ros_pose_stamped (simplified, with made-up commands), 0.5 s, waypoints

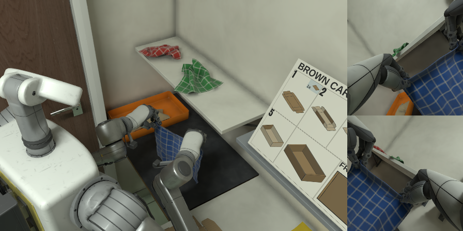R 548 -95 250, 66 23 -72, 68 23 70, 0, tips 17 43 136, 26 56 136, 6 54 135, -11 52 132. L 533 86 250, 64 0 -77, -77 0 -64, 0, tips 17 -43 135, 25 -54 136, 6 -53 136, -11 -51 131. Base. Camera -164 -626 1108, 57 51 -64, 66 -75 -1
right_pose: {position: {x: 0.5484, y: -0.0946, z: 0.2502}, orientation: {x: 0.538, y: 0.754, z: 0.308, w: 0.218}}
right_gripper: {position: 0.0000}
right_thumb: {thumb_x: 0.0171, thumb_y: 0.0430, thumb_z: 0.1361}
right_index: {index_x: 0.0256, index_y: 0.0557, index_z: 0.1361}
right_middle: {middle_x: 0.0063, middle_y: 0.0541, middle_z: 0.1354}
right_ring: {ring_x: -0.0112, ring_y: 0.0517, ring_z: 0.1316}
left_pose: {position: {x: 0.5333, y: 0.0863, z: 0.2503}, orientation: {x: -0.663, y: 0.666, z: -0.241, w: 0.241}}
left_gripper: {position: 0.0000}
left_thumb: {thumb_x: 0.0171, thumb_y: -0.0427, thumb_z: 0.1354}
left_index: {index_x: 0.0247, index_y: -0.0543, index_z: 0.1358}
left_middle: {middle_x: 0.0060, middle_y: -0.0528, middle_z: 0.1359}
left_ring: {ring_x: -0.0114, ring_y: -0.0512, ring_z: 0.1314}
base: {forward: 0.0000, left: 0.0000, turn_left: 0.000}

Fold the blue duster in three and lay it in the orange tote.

right_pose: {position: {x: 0.5479, y: -0.0939, z: 0.2507}, orientation: {x: 0.536, y: 0.756, z: 0.308, w: 0.216}}
right_gripper: {position: 0.0005}
right_thumb: {thumb_x: 0.0200, thumb_y: 0.0633, thumb_z: 0.1290}
right_index: {index_x: 0.0224, index_y: 0.0434, index_z: 0.1321}
right_middle: {middle_x: 0.0066, middle_y: 0.0499, middle_z: 0.1335}
right_ring: {ring_x: -0.0112, ring_y: 0.0520, ring_z: 0.1316}
left_pose: {position: {x: 0.5330, y: 0.0875, z: 0.2503}, orientation: {x: -0.663, y: 0.666, z: -0.242, w: 0.241}}
left_thumb: {thumb_x: 0.0191, thumb_y: -0.0617, thumb_z: 0.1283}
left_index: {index_x: 0.0225, index_y: -0.0440, index_z: 0.1320}
left_middle: {middle_x: 0.0061, middle_y: -0.0473, middle_z: 0.1334}
left_ring: {ring_x: -0.0114, ring_y: -0.0518, ring_z: 0.1314}
base: {forward: 0.0536, left: 0.0183, turn_left: 0.269}
